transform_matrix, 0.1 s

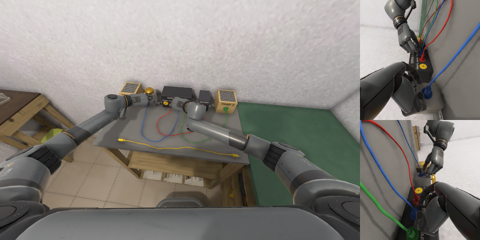R 658 1 911, 72 -10 -69, 30 94 18, 6, tips 17 30 108, 25 61 109, 6 44 74, -13 40 67. L 698 196 913, 74 -16 -65, 0 97 -23, 9, tips 17 -28 108, 25 -63 109, 6 -45 67, -13 -41 60. Camera 126 -1 1447, 61 -1 -79, -1 -100 0
right matrix: -0.629 0.300 0.717 0.658 0.334 0.937 -0.099 0.001 -0.702 0.177 -0.690 0.911; gripper: 0.006; thumb: 0.017 0.030 0.108; index: 0.025 0.061 0.109; middle: 0.006 0.044 0.074; ring: -0.013 0.040 0.067
left matrix: -0.671 0.002 0.742 0.698 -0.170 0.973 -0.157 0.196 -0.722 -0.232 -0.652 0.913; gripper: 0.009; thumb: 0.017 -0.028 0.108; index: 0.025 -0.063 0.109; middle: 0.006 -0.045 0.067; ring: -0.013 -0.041 0.060

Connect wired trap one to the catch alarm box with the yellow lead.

right matrix: -0.622 0.299 0.724 0.657 0.341 0.935 -0.093 0.002 -0.704 0.189 -0.684 0.913; gripper: 0.005; thumb: 0.017 0.031 0.108; index: 0.026 0.062 0.109; ring: -0.013 0.041 0.066
left matrix: -0.671 0.001 0.742 0.696 -0.172 0.972 -0.157 0.196 -0.721 -0.233 -0.652 0.916; thumb: 0.017 -0.029 0.108; index: 0.026 -0.064 0.109; middle: 0.006 -0.045 0.073; ring: -0.013 -0.040 0.066
